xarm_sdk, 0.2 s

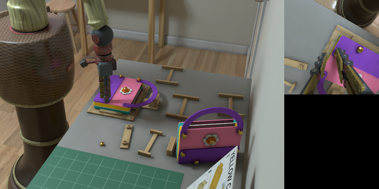R 433 -147 95, -1 0 -100, -49 87 1, 25. Base. Camera 926 -1307 973, -23 79 -57, 96 28 0
arm.set_servo_cartesian([433.5, -146.8, 95.3, 179.7, -0.4, -150.4])
arm.set_gripper_position(159)
base.move(0.0, 0.0, 0.0)

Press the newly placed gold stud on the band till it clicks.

arm.set_servo_cartesian([436.1, -150.1, 92.7, 179.7, -0.5, -150.3])
base.move(0.1, -0.1, 0.0)
